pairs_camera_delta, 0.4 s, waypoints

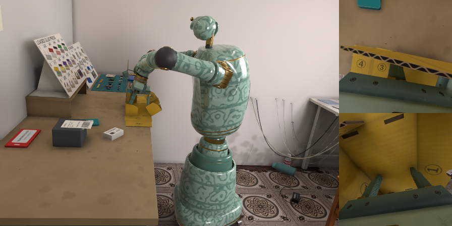R -170 -35 1590, -6 100 4, 99 5 12, 78. L -202 -59 1459, -41 87 28, -12 -36 92, 0. Base. Camera 528, 9 -94 -33

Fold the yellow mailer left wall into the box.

R: position x=+0 y=+0 z=+1 rotation rx=-1.2 ry=-1.3 rz=-1.2 grip=-6 | L: position x=-1 y=+2 z=+2 rotation rx=-1.4 ry=+0.1 rz=+0.4
